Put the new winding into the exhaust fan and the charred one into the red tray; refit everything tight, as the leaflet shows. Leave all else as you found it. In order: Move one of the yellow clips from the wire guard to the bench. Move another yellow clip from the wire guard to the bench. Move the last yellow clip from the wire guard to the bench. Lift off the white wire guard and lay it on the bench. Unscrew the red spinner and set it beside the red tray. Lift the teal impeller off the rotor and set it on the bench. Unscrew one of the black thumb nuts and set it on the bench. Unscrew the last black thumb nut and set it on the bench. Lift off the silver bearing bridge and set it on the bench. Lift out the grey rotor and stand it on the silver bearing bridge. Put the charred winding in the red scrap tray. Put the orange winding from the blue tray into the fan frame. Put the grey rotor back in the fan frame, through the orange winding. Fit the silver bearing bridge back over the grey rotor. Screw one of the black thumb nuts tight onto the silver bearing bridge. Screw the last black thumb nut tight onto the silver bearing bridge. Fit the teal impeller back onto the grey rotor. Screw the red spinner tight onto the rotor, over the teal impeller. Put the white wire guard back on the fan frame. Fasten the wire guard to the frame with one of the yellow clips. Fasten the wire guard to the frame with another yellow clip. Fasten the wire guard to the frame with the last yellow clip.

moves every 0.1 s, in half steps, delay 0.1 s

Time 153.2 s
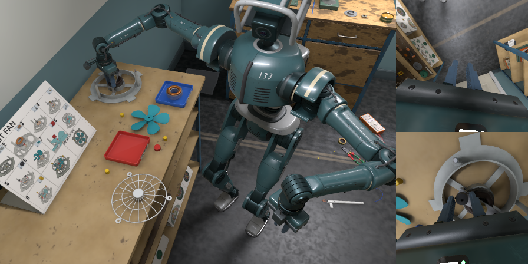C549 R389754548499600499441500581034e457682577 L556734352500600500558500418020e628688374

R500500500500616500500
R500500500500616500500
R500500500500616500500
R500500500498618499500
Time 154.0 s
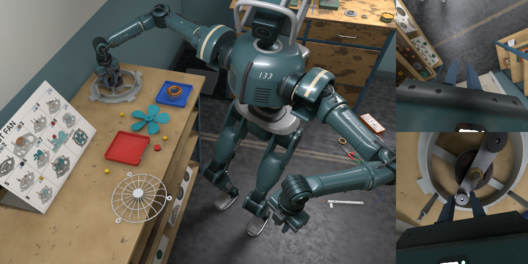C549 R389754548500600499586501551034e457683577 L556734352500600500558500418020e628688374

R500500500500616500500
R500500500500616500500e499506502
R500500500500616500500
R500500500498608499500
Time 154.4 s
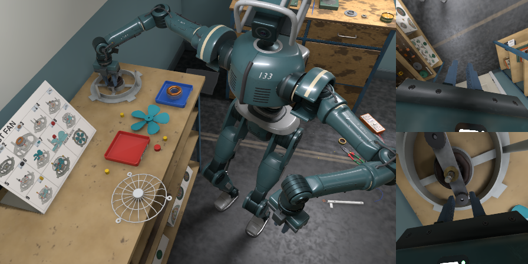C549 R389754548499600500596501470034e457683577 L556734352500600500558500418020e628688374

R502500501498570499500
R500500500500528500500
hold
R501500498500500500467
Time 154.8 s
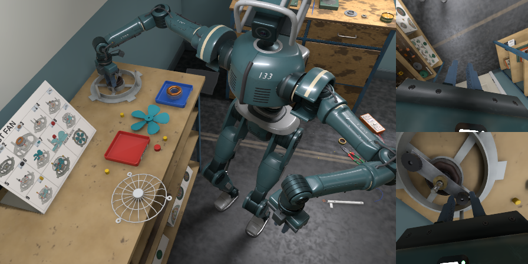C549 R389754548499600500575500434034e457683577 L556734352500600500558500418020e628688374

hold
R500500500
hold
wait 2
R500500500500452500500
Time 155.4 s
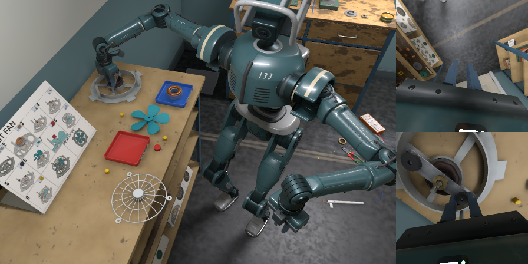C549 R389754548499600499575500434025e457683577 L556734352500600500558500418020e628688374

R500500500500406500500
R500500500500386500500
R500500500500384500500
R500500500502384501500
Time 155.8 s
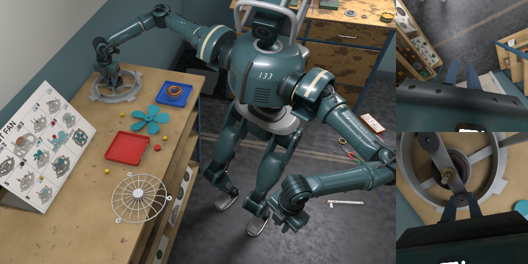C549 R389754548499600499598500481025e457683577 L556734352500600500558500418020e628689374

R500500500502384501500
R500500500502384501500
R500500500502384501500
R500500500502384501500
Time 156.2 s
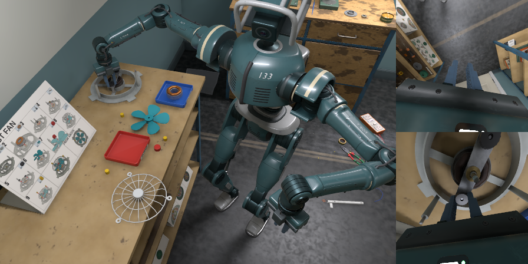C549 R389754548500600499580501560025e457682577 L556734352500600500558500418020e628689374

R500500500502382501500
R500500500500382500500e500510504
R500500500500384500500
R500500500500384500500
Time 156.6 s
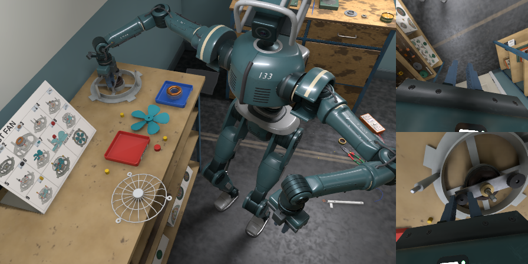C549 R389754548500600499509501600025e457683577 L556734352500600500558500418020e628688374

R500500500502384501500
R500500500501384503500
R500500500499384502500
R500500500502382501500
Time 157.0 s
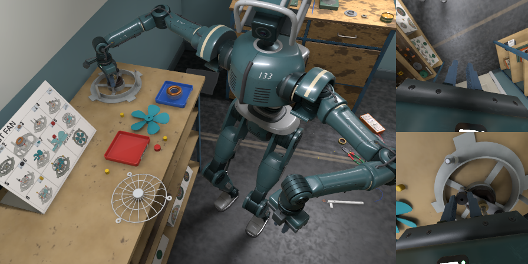C549 R389754548500600499433501574025e457683578 L556734352500600500558500418020e628688374

R500500500502382501500
R500500500500384500500
R500500500499384502500
R500500500499384502500
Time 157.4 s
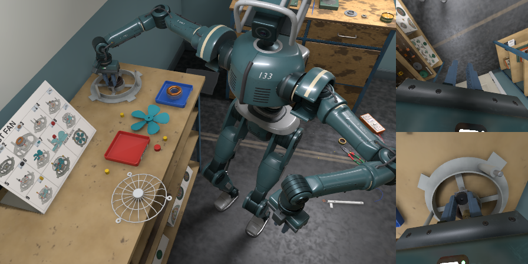C549 R389754548500600499400500500025e457683577 L556734352500600500558500418020e628688374

R500500500499384502500
R500500500499384502500
R500500500499384502500
R500500500499384502500
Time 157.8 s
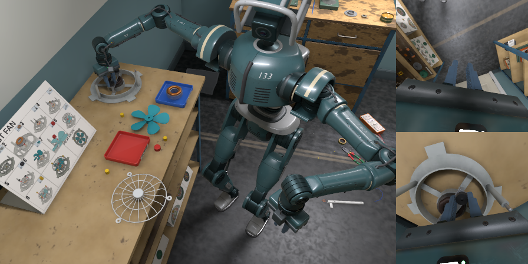C549 R389754548500600500433500426025e457683577 L556734352500600500558500418020e628688374

R500500500499390502510
R500500500500430500508
R500500500500472500500
hold
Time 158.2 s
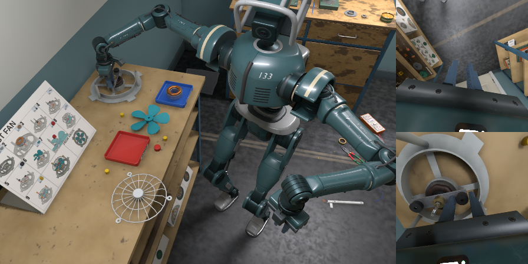C549 R389754548500600500498500400033e457683577 L556734352500600500558500418020e628688374

hold
hold
R500500500500546500500
R500500500500592500500
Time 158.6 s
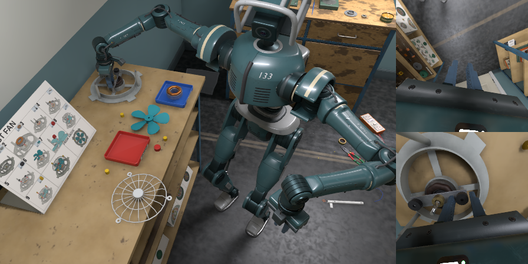C549 R389754548500600500498500400033e457683577 L556734352500600500558500418020e628688374

R500500500500616500500
R500500500500616500500e501508505
R500500500499616502500
R499500497499616502500
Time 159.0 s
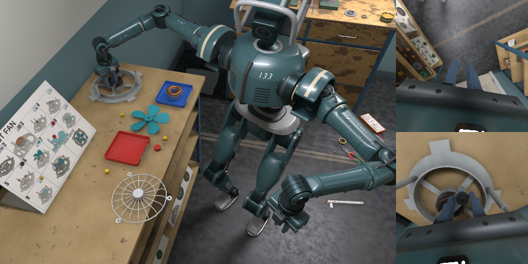C549 R389754548500600500426500433033e457683577 L556734352500600500558500418020e628688374

R502500501498618499500
R500500500498616499500
R500500500500616500500
R498500499500616500500
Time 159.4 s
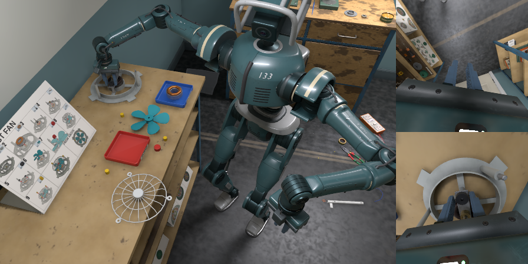C549 R389754548500600499400500510033e457683578 L556734352500600500558500418020e628688374

R500500500500616500500
R500500500498616499500
R500500500498618499500
R500500500500618500500
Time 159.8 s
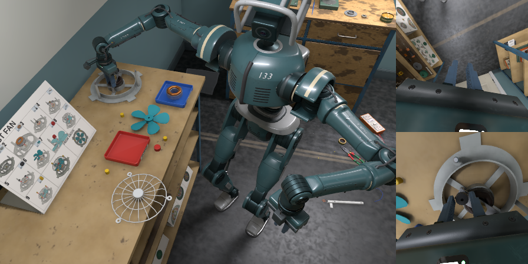C549 R389754548500600499440501580033e457683577 L556734352500600500558500418020e628688374

R500500500500616500500
R500500500500616500500
R500500500500616500500
R500500500500616500500
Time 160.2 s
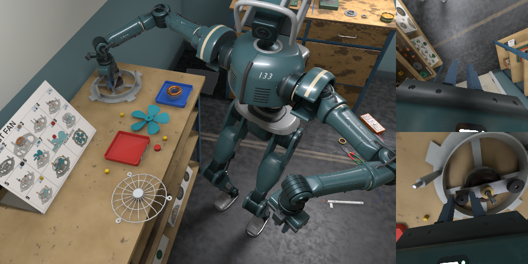C549 R389754548499600499520501598033e457683577 L556734352500600500558500418020e628688374

R500500500500616500500
R500500500498616499500
R500500500498616499500e497506501
R500500500500616500500
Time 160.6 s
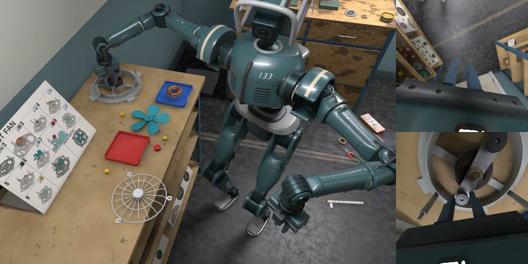C549 R389754548499600499586501551033e457682577 L556734352500600500558500418020e628688374

R500500500500616500500
R500500500501616498500
R500500500498618499500
R501500498498610499500
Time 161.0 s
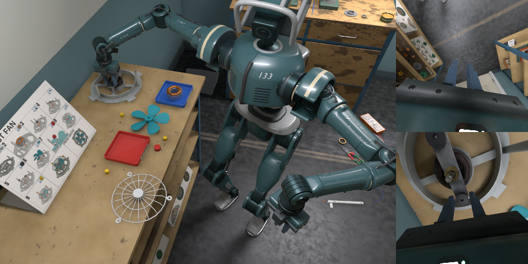C549 R389754548500600500596500471033e457683577 L556734352500600500558500418020e628688374

R502500501500570500500
R500500500
R500500500500504500500
R500500500500500500467
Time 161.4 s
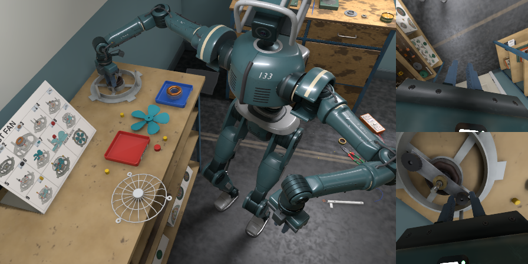C549 R389754548500600500575500434033e457682577 L556734352500600500558500418020e628688374

hold
hold
hold
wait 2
R500500500500454500500
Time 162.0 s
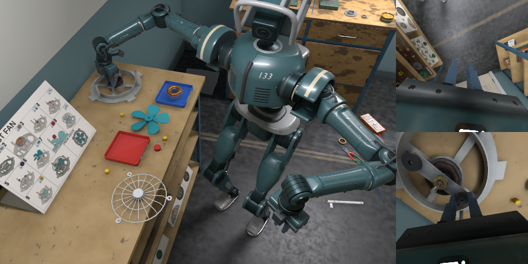C549 R389754548499600500575500434025e457682577 L556734352500600500558500418020e628688374

R500500500500408500500
R500500500500386500500
R500500500500384500500
R500500500500382500500
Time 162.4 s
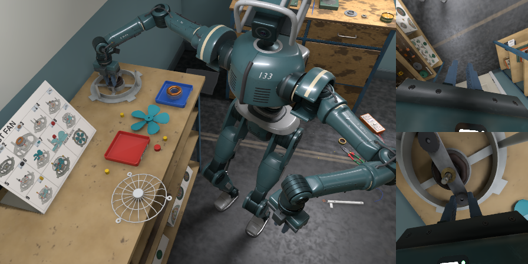C549 R389754548500600499598500480025e457682577 L556734352500600500558500418020e628688374

R500500500500382500500
R500500500502384501500e501506503
R500500500502384501500
R500500500502384501500
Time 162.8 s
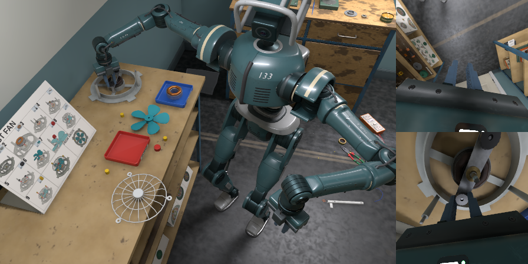C549 R389754548500600499580501560025e457683577 L556734352500600500558500418020e628689374

R500500500500384500500
R500500500500384500500
R500500500502384501500
R500500500501382503500
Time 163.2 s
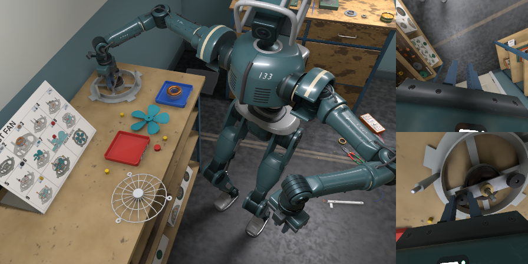C549 R389754548500600499510501600025e457683577 L556734352500600500558500418020e628689374

R500500500499382502500
R500500500500384500500
R500500500502384501500
R500500500500384500500
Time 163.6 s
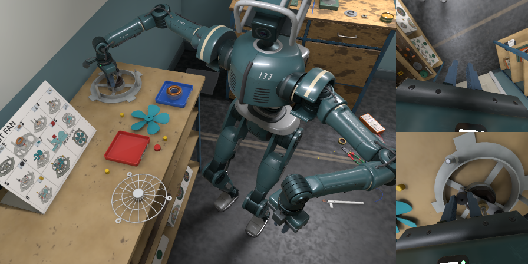C549 R389754548500600499433500574025e457683577 L556734352500600500558500418020e628689374

R500500500500384500500
R500500500499384502500
R500500500499382502500e501506505
R500500500501382503500
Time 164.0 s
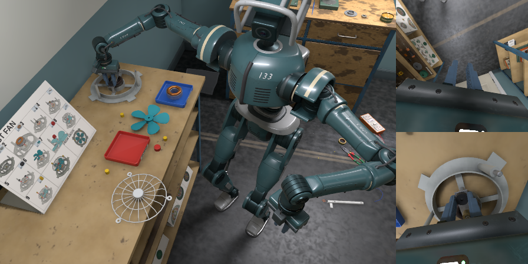C549 R389754548500600499400500500025e457683577 L556734352500600500558500418020e628689374

R500500500499384502500
R500500500499384502500
R500500500499384502500
R500500500499382502500
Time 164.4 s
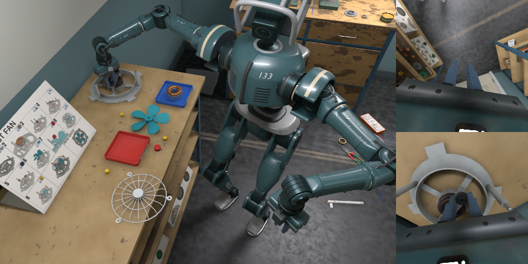C549 R389754548500600499433500426025e457683577 L556734352500600500558500418020e628688374

R500500500499392502510
R500500500499430502508
hold
R500500500500496500500
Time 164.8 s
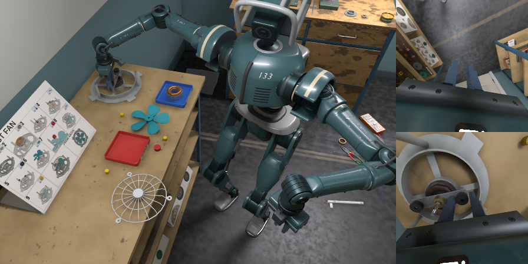C549 R389754548500600499498499400034e457683577 L556734352500600500558500418020e628688374

R500500500500500500500
hold
hold
R500500500500546500500
R498500499500592500500
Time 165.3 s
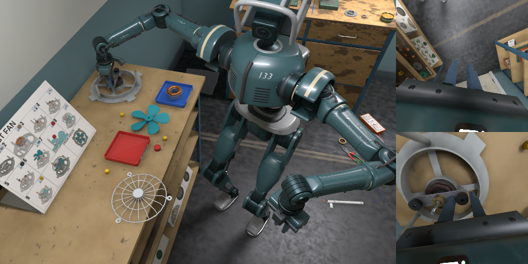C549 R389754548500600499498499400033e457683578 L556734352500600500558500418020e628688374

R498500499500616500500
R500500500498616499500
R502500501498616499500
R500500500500616500500
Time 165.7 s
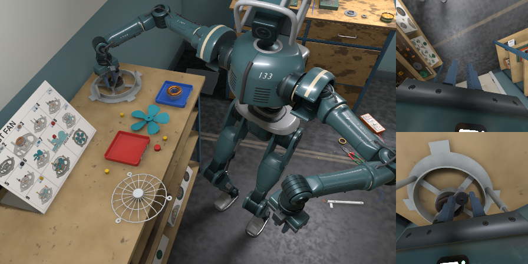C549 R389754548500600499426499433033e457683577 L556734352500600500558500418020e628688374

R500500500500618500500
R500500500500616500500
R500500500500616500500e501504503
R500500500500616500500
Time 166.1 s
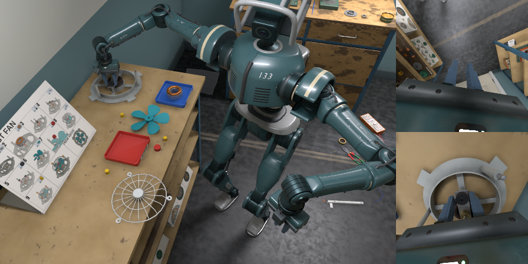C549 R389754548500600499400500510033e457682577 L556734352500600500558500418020e628688374

R498500499500616500500
R500500500500616500500
R501500498500616500500
R500500500500618500500
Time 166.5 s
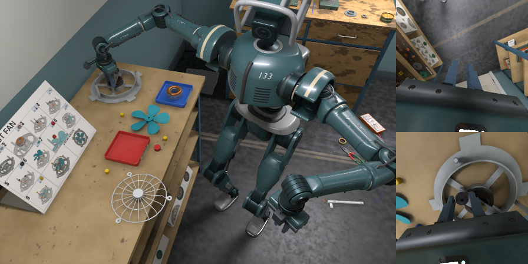C549 R389754548500600500440500580033e457683577 L556734352500600500558500418020e628688374

R500500500498618499500
R500500500498616499500
R500500500500616500500
R500500500500616500500
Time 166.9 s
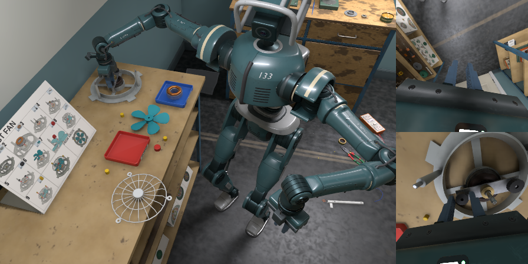C549 R389754548500600499520501598033e457682577 L556734352500600500558500418020e628688374

R500500500500616500500e501504503
R500500500500616500500
R500500500500616500500
R500500500500616500500
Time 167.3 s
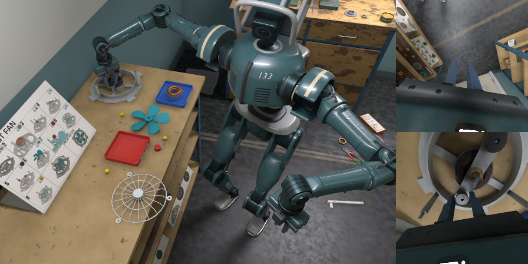C549 R389754548499600499586501551033e457683578 L556734352500600500558500418020e628688374

R500500500500616500500
R500500500498616499500
R500500500498616499500
R500500500500610500500
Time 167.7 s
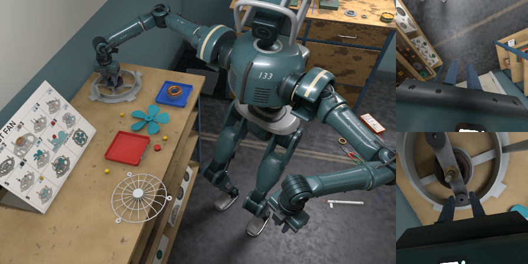C549 R389754548499600499596500471033e457682577 L556734352500600500558500418020e628688374

R500500500500570500500
R500500500500528500500
hold
R500500500500500500467
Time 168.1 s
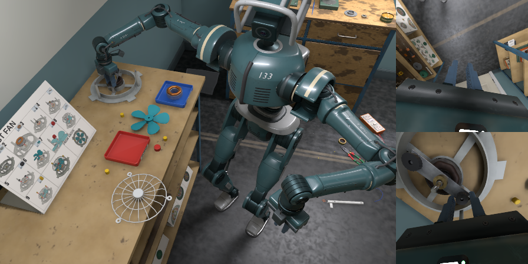C549 R389754548499600500575500434033e457682577 L556734352500600500558500418020e628688374

hold
hold
hold
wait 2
R500500500500454500500
